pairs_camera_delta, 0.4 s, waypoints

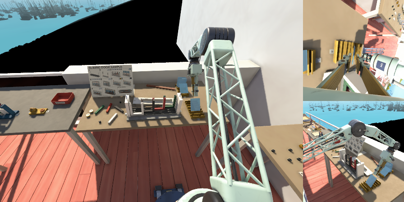R 381 -64 1012, 5 100 5, 6 5 -100, 18. Base. Camera 782, 0 -72 -69

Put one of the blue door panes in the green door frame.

position x=+1 y=+37 z=+1 rotation rx=+0.3 ry=+0.3 rz=+0.2 | base forward=+0 left=+0 turn_left=+0.0
